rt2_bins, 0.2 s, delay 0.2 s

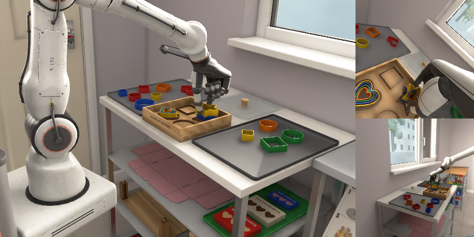R 588 -122 925, 1 -1 -100, 100 7 1, 25, tips 21 34 176, 21 97 178, 9 63 95, -14 59 85, -31 57 77. Base. Camera -435 -804 1391, 72 57 -39, 63 -78 3

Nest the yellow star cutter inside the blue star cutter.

0 128 129 123 128 129 126 238 128 128 128 128 128 128 128 128 128 128 128 128 128 128 128 128 128 128
